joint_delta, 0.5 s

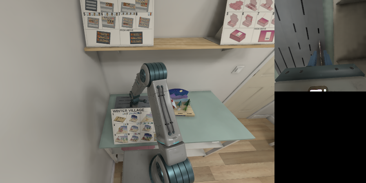R joints -12 43 7 110 -10 28 -63, 520 141 79, 0 0 -100, -100 2 0, 22. Torso joints 593. Base. Head -3 43. Camera 7 147 810, 73 -4 -68, -5 -100 0

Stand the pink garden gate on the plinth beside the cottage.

R501505500501499492499500 B500500500
